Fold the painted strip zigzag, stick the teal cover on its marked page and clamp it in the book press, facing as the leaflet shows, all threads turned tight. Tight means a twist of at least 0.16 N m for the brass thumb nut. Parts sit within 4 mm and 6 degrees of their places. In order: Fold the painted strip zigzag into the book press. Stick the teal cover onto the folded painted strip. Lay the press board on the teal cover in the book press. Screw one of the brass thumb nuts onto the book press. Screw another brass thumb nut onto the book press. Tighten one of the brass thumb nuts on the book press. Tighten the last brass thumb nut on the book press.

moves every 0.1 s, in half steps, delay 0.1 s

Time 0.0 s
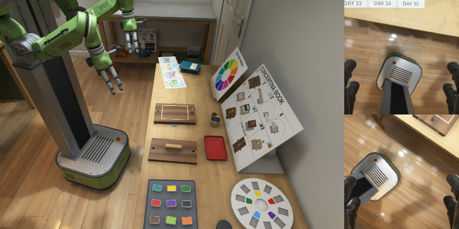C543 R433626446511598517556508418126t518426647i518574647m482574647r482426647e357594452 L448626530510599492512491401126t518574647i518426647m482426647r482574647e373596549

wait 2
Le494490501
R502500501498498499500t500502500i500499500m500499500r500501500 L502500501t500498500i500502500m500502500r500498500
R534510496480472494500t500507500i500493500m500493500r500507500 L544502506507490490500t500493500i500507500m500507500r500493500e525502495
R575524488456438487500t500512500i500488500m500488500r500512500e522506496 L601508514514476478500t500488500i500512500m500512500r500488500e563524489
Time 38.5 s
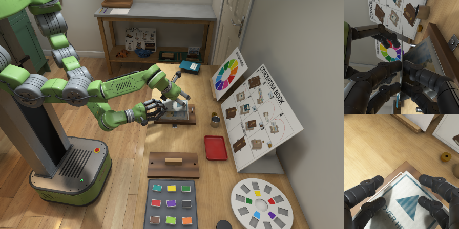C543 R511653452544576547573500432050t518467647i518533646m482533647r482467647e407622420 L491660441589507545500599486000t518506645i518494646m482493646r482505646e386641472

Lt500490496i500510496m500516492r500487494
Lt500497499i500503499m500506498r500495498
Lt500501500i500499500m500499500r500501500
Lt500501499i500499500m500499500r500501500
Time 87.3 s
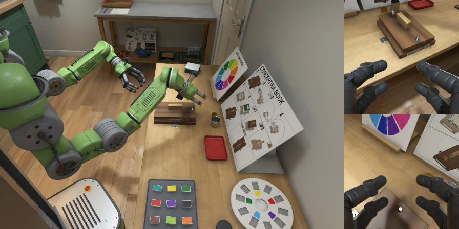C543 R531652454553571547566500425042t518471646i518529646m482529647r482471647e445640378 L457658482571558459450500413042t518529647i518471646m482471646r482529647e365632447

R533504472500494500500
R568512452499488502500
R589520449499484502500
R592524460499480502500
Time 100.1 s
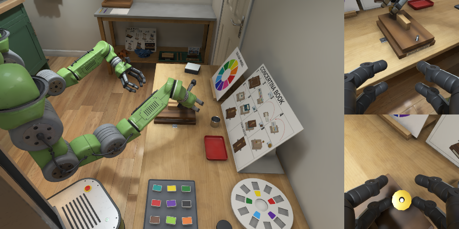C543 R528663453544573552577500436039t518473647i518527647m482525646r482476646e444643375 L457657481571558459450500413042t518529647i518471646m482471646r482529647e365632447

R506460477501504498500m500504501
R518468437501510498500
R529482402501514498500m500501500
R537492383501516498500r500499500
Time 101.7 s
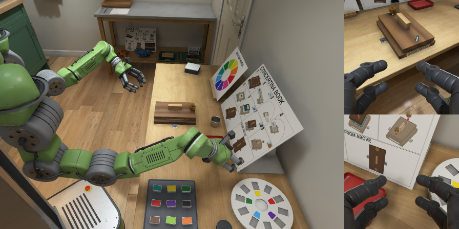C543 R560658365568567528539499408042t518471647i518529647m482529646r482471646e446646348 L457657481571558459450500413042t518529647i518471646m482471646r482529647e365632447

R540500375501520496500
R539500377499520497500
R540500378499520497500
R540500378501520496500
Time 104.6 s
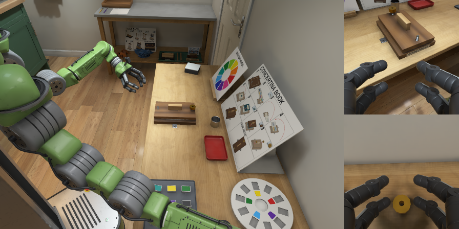C543 R594673287578562498498500400036t518474646i518526646m482526646r482474647e474632319 L457657481571558459450500413042t518529647i518471646m482471646r482529647e365632447

R497510501
hold
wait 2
Rr500499500
Rt500504500i500496500m500495500r500505500
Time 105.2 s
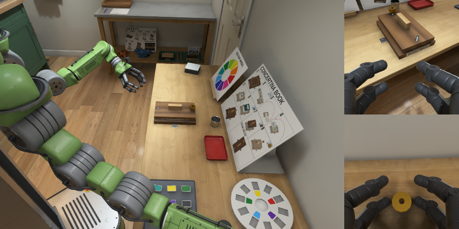C543 R594675287579562498498500400036t518474646i518526646m482526647r482474647e474632319 L457657481571558459450500413042t518529647i518471646m482471646r482529647e365632447

R496500499
Rt500504500i500496500m500495500
R496500499t500504501i500496501m500495500r500506500
Rt500504501i500496501
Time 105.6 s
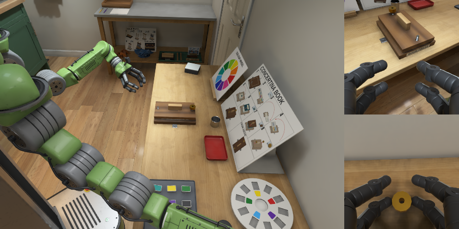C543 R594675287579562498498500400027t518479647i518522646m482521647r482477647e474632319 L457657481571558459450500413042t518529647i518471646m482471646r482529647e365632447

Rt500501500i500499500m500498499r500503499
Rt500503498i500495498m500493497r500508497
Rt500501500i500498500m500496500r500505499
Rt500501500m500496500r500506499
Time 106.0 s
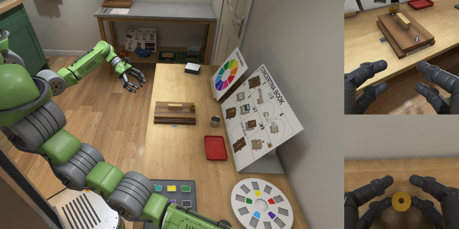C543 R594675287579562498498500400019t518482646i518517646m482520647r482478647e474632319 L457657481571558459450500413042t518529647i518471646m482471646r482529647e365632447

hold
Rm500495499r500507499
Rr500508499
Rr500509498
R493486500m500494498r500509498 L495498504500498500500
R488458499r500510497 L489496512500492500500
R483430501498500499500m500493498r500510497 L483496518501488503500
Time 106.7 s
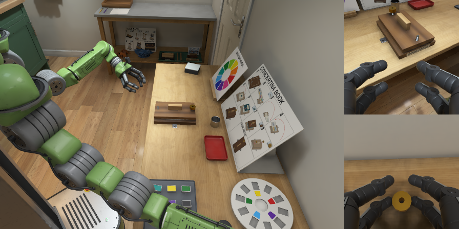C543 R593674287578562498498500400020t518482646i518518647m482521648r482479648e473632320 L457657482571558460451500413042t518529647i518471646m482471646r482529647e365633447

R478418504497498498500m500492498r500510497 L481496518501486503500
R467430531478482500500m500491497r500510497e478514519 L482496517501486503500
R455450571447460503500r500511497 L483496518499488502500
R445472600423442507500m500490497r500511496e476528532 L485496519499488502500e494516498
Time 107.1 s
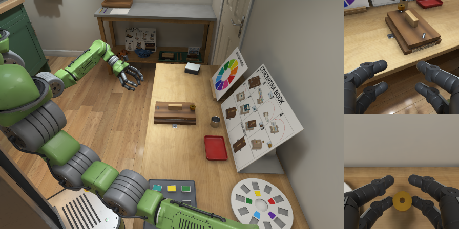C543 R588660291579562498506489401020t518482646i518518647m482521647r482480647e467636324 L454657486573559467460499408042t518529647i518471646m482471646r482529647e363635446

R442478613413436507500m500489497e475514534 L484496521501486503500e494516498
R438478615412434506500r500512496 L483498518501486503500e493514496
R435480615412434506500m500488496r500512496 L483496518501488503500
R436480614412434506500 L483494518501488503500
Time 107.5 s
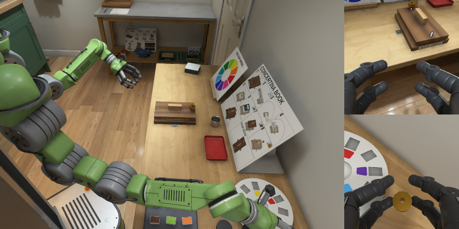C543 R575656313577563495546438437020t518482646i518518647m482521647r482480647e456644337 L451656490575561474469498405042t518529647i518471646m482471646r482529647e361638445

R441476614412434509500m500487496 L485494519502486501500
R440482616412434509500r500513495 L483498518501486503500
R440480616412434509500m500486496 L483496518501488503500
R438480615417436509500m500486495r500514495 L483496518501488503500
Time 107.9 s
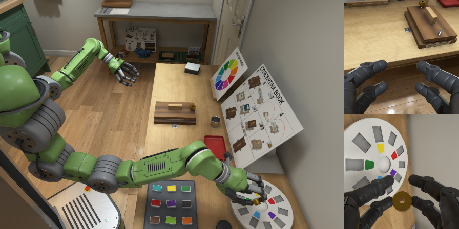C543 R563652337578562491563423510020t518482646i518518647m482521647r482480647e445649347 L448656494576562481478498403042t518529647i518471646m482471646r482529647e360638444

R437480616423440511500m500485495 L485496519500486500500
R437480619430444511500 L483496518501486503500
R437480619433448513500m500485495r500515495 L484496516501488503500
R437480619433450513500m500484495r500515494 L486496517501488503500
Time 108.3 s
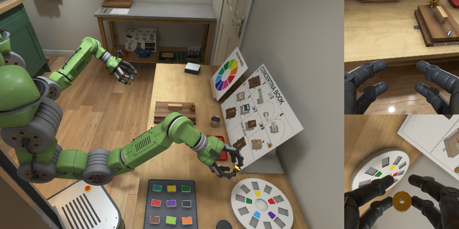C543 R550648360577562489550449570020t518482646i518518647m482520647r482480647e438650355 L445655498576564489487498401042t518529647i518471646m482471646r482529647e358638443

R437482619433450513500r500516494 L486496517501486503500
R437482619436448513500m500484494 L483494518501486503500
R437482616436448513500m500483494 L483494518502486501500
R437480616435450512500r500517494 L484496516501488503500
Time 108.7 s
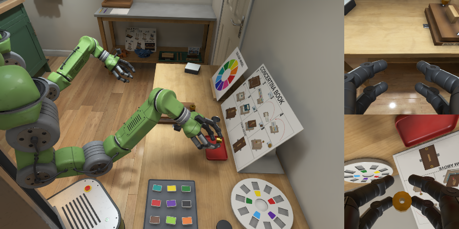C543 R537644385576564487522493597020t518482646i518518647m482520647r482480647e435649363 L442654502576565496496498400042t518529647i518471646m482471646r482529647e357639442

R437482619435450512500m500482494 L484496516501488503500
R437480619433450513500 L486496517501486503500
R438482618436450513500r500518493 L486496517501486503500
R435484615433448513500m500481493 L486494517501488503500
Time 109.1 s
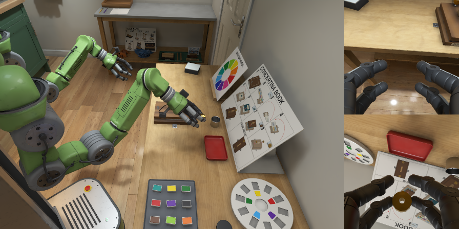C543 R524640409576563484486540591020t518482646i518518647m482520647r482480647e434644374 L439654506575567503506498400042t518529647i518471647m482471646r482529647e357640442

R430488612431446514500r500519493 L484496516499488502500
R427498598426442518500 L484496516502486501500
R425514577422438520500m500480493 L484496516502486501500
R421526560420436523500 L486494517501488503500
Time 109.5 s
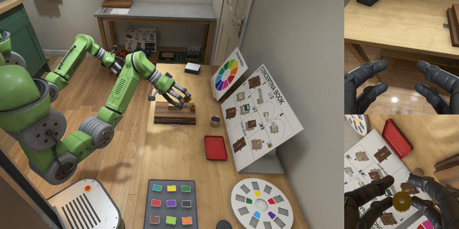C543 R510639431576562482451574546020t518482646i518518647m482520647r482480647e430640385 L436653510573568511515499401042t518529647i518471647m482471646r482529647e356640441

R420532552418434525500m500479492r500520492 L487494516501488503500
R421534550418434525500 L487494516501486503500
R421534550417436524500 L486496514501486503500
R419534549417436524500m500478492r500521492 L486496517501486503500
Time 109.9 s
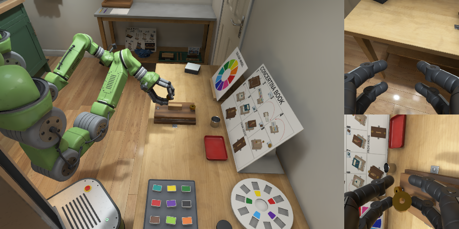C543 R493646442575563479434569472020t518482646i518518647m482520647r482480647e424639390 L434652514570569517525499403042t518529647i518471647m482471646r482529647e356640441

R418536551417436524500 L486496517501488503500
R421534550417434524500 L487494516501488503500
R421534550418434525500m500478491r500522491 L486494514501486503500
R438526538436450520500m500477491 L488496511501488503500
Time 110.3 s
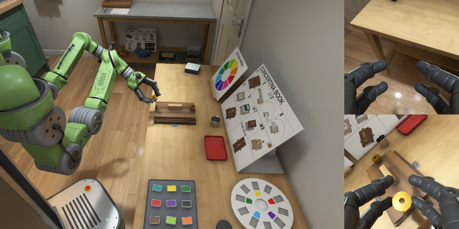C543 R476653453575562476454523414020t518482646i518518647m482520647r482480647e417637396 L431652519567570523533500406042t518529647i518471647m482471646r482529647e356640442

R469512518467474509500r500523491
R492502502
R501498496502500501500m500476491
R501498496m500476490
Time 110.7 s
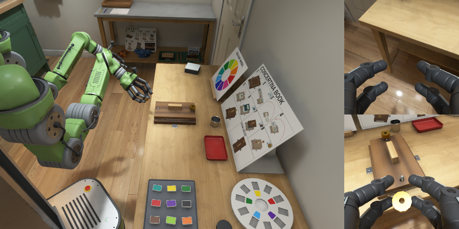C543 R470656457575561475469500405020t518482646i518518647m482520647r482480647e416636398 L430652520566571526537500407042t518529647i518471647m482471646r482529647e356640442

Rr500524490
Rm500476490
hold
R501498496m500475490r500525490 L502500497
hold
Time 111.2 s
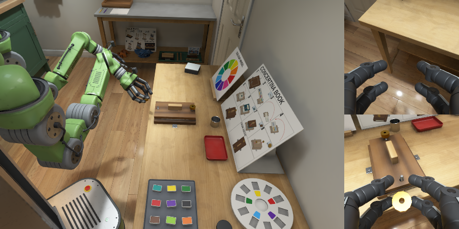C543 R470656457575561475468500405020t518482646i518518647m482520647r482480647e416636398 L430652520566571526537500407042t518529647i518471647m482471646r482529647e356640442

Rm500475489
Rm500474489r500526489
hold
R503498495
R522500488r500527489
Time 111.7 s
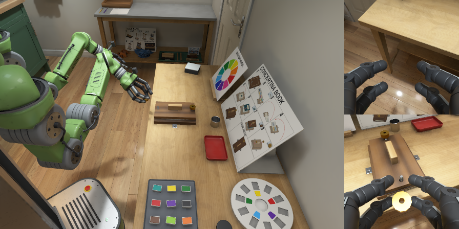C543 R470656457575561475468500405020t518482646i518518647m482519647r482480647e416636398 L430652520566571526537500407042t518529647i518471647m482471646r482529647e356640442

R544502481
R556504477m500473488
R556504477r500528488
R547506481
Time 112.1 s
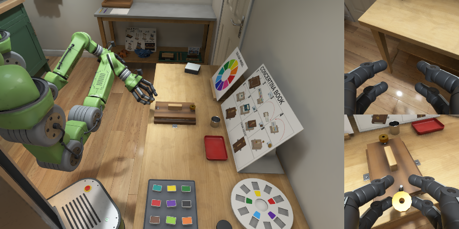C543 R479657454575562475468500405020t518482646i518518647m482519647r482480647e420638396 L430652520566571526537500407042t518529647i518471647m482471646r482529647e356640442

R534508484
R519512489m500472488
R506514494r500529487
hold
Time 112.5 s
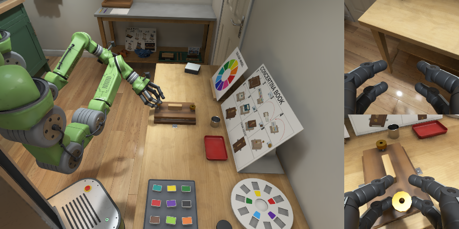C543 R486659451575562475468500405020t518482646i518518647m482519647r482480647e422640394 L430652520566571526537500407042t518529647i518471647m482471646r482529647e356640442

Rm500472487
R499498497m500471487
Rr500530487
hold
R500502500r500530486
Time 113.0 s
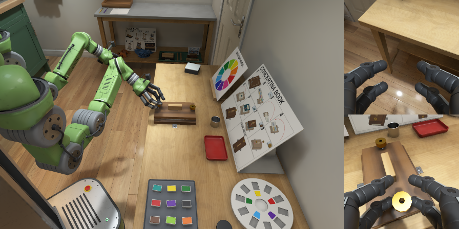C543 R486660451575561475468500405020t518482646i518518647m482519647r482481647e422640394 L430652520566571526537500407042t518529647i518471647m482471646r482529647e356640442

R500506500m500470487
R500506500m500470486
R501506498r500531486
R499508497
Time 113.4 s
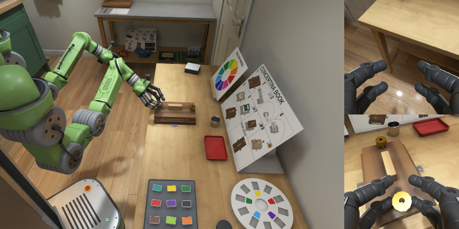C543 R486662452575561475468500405020t518482646i518518647m482519647r482481647e422641394 L430652520566571526537500407042t518529647i518471647m482471646r482529647e356640442

R499508497m500469486r500531485
R499508497
R499508497r500532485
Rm500469485
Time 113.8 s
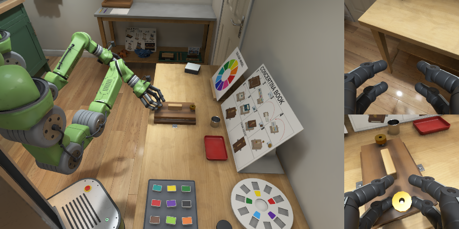C543 R486664452575561475468500405020t518482646i518518647m482519647r482480647e421641394 L430652520566571526537500407042t518529647i518471647m482471646r482529647e356640442

Rm500469485
Rr500532484
Rm500468485r500533484
Rt500497500i500503500m500471486r500530485
Rt500491500i500509500m500477488r500524487
Rm500479488r500522487
Rm500481489r500521488
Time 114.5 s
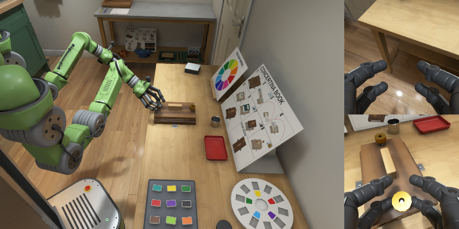C543 R486664452575561475468500405030t518476647i518523647m482519646r482480646e422642394 L430652520566571526537500407042t518529647i518471647m482471646r482529647e356640442

Rm500482490r500520489
Rm500484492r500519491
Rm500485493r500518492
Rm500486495r500517493
Rm500487495r500516493
Rm500489496r500515494
Rm500490497r500513495
Rm500491498r500512496
Rm500492498r500511496
Rm500494499r500510497
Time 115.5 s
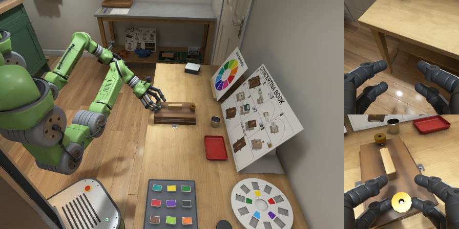C543 R486664452575561475468500405038t518473646i518527647m482520645r482479645e422642394 L430652520566571526537500407042t518529647i518471647m482471646r482529647e356640442

Rm500495499r500509498
Rm500496499r500508498
Rm500497500r500507499
Rm500498500r500506499
Rm500499500r500505499
Rm500501500r500504499
Rm500502500r500502499
Rm500502500r500501499
Rm500503501r500501500
Rm500504501r500499500
Rr500499500
R499496497t500501500m500501500r500499500 L506498492499500502500t500497500i500503500m500502500r500497500
